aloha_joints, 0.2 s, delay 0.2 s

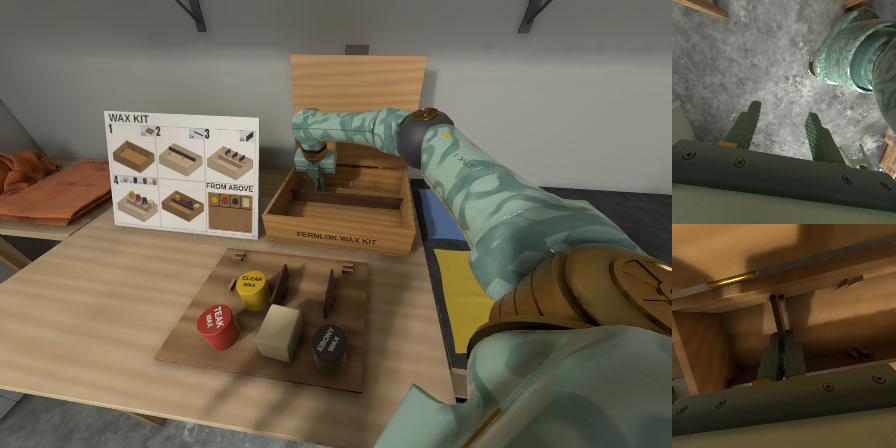R joints 112 45 -111 53 110 -85 90, 682 -497 54, 19 -28 -94, -82 -58 1, 5. L joints 156 58 -110 128 163 -115 35, 378 240 238, -1 0 -100, -94 -34 1, 54. Torso joints 195. Base. Head -46 40. Camera 192 -61 437, 53 -55 -64, -72 -70 0
[2.718, 1.011, -1.919, 2.231, 2.848, -2.011, 0.606, 0.49, 1.959, 0.777, -1.933, 0.920, 1.925, -1.489, 1.571, 0.04, 0.195, 0.000, 0.000, 0.000, -0.802, 0.699]

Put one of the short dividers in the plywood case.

[2.718, 1.011, -1.919, 2.231, 2.848, -2.011, 0.606, 0.49, 1.943, 0.777, -1.932, 0.919, 1.914, -1.470, 1.570, 0.00, 0.195, 0.000, 0.000, 0.000, -0.803, 0.702]
